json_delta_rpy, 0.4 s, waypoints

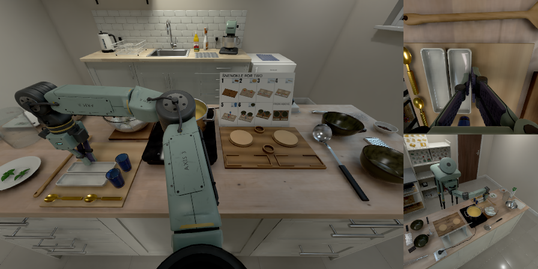R 596 420 35, -2 0 -100, 100 0 -2, 3. Base. Head 0 40. Camera 241 0 458, 77 0 -64, 0 -100 0

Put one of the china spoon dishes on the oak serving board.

{"arm": {"position": {"x": 1.2, "y": -19.0, "z": 80.3}, "grip": 0.00}, "base": {"forward": -0.2, "left": 0.0, "turn_left": 0.0}}
